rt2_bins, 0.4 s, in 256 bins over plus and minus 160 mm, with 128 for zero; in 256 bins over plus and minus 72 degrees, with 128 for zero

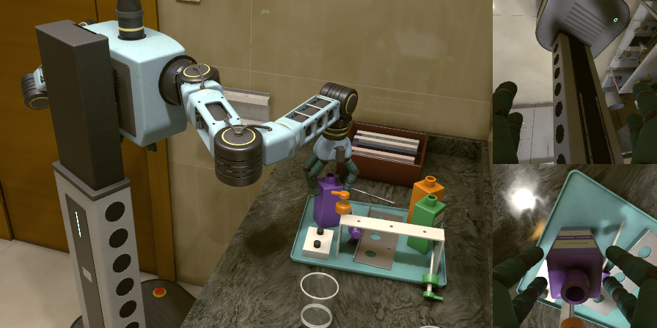R 263 -478 935, 0 0 -100, 87 -49 0, 61, tips 19 -39 131, 19 39 131, -19 39 131, -19 -39 131. L 155 228 791, -41 -39 -83, 54 -83 12, 112, tips 19 66 131, 19 -66 131, -19 -66 131, -19 66 131. Base. Camera -650 -1152 1644, 59 63 -51, 73 -68 1

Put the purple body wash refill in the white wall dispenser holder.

0 128 128 128 128 128 128 136 128 132 128 128 124 128 128 124 128 128 132 128 128 128 128 128 128 128 0 128 128 128 128 128 128 128 128 128 128 128 128 128 128 128
